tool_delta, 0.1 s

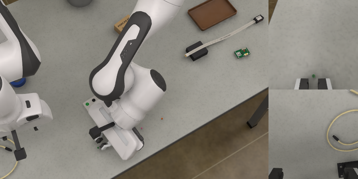R -296 1094 402, 4 100 -2, -95 3 -32, 80. L -75 1218 415, -59 69 -43, -59 0 81, 12. Camera 1248, 2 90 44, 100 -2 0

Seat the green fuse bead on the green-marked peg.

R500500500 L499500500500500499500
